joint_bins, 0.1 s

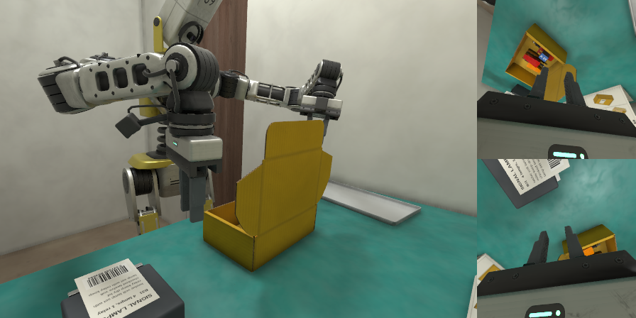R joints 77 25 -68 57 73 -98 -55, 574 -207 966, -5 2 -100, -99 10 5, 30. L joints 70 55 -58 98 92 -90 -14, 477 232 1036, 10 -32 -94, 81 57 -11, 30. Torso joints 453. Base. Camera 906 -374 1129, -77 60 -22, 61 79 3

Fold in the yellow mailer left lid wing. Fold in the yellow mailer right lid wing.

131 120 127 115 127 130 110 71 129 118 130 103 132 126 88 69 128 128 128 128
